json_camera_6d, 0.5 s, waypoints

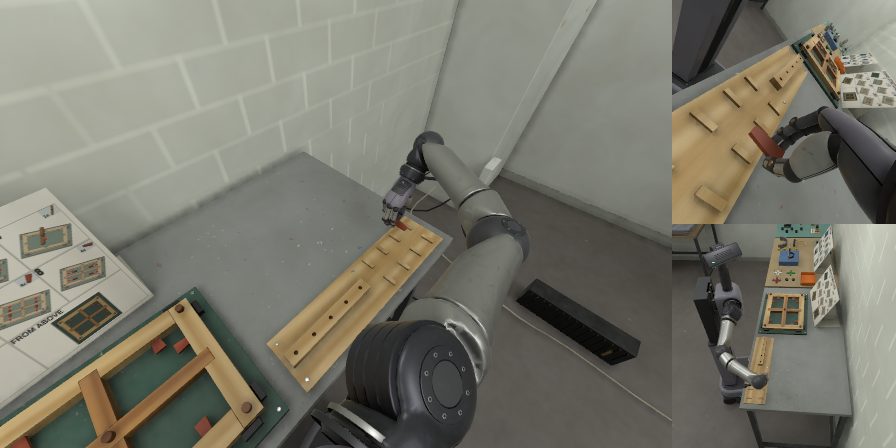R 157 -10 708, 0 67 75, -73 51 -46, 16, tips 13 23 104, 20 51 106, 5 52 105, -9 36 47. Base. Head -56 48. Camera 589, 0 -67 -74
{"arm": {"position": [0.157, -0.010, 0.708], "rotation": [0.687, 0.542, -0.484, -0.727, 0.512, -0.458], "gripper": 0.016, "thumb": [0.013, 0.023, 0.104], "index": [0.020, 0.051, 0.106], "middle": [0.005, 0.052, 0.105], "ring": [-0.009, 0.036, 0.047]}, "base": [0.000, 0.000, 0.000], "head": [-0.981, 0.839]}

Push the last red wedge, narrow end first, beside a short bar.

{"arm": {"position": [0.030, 0.084, 0.623], "rotation": [0.939, 0.317, -0.129, -0.325, 0.706, -0.629], "gripper": 0.002, "thumb": [0.014, 0.032, 0.102], "index": [0.019, 0.047, 0.104], "middle": [0.005, 0.048, 0.103], "ring": [-0.009, 0.036, 0.047]}, "base": [0.000, 0.000, 0.000], "head": [-0.981, 0.839]}
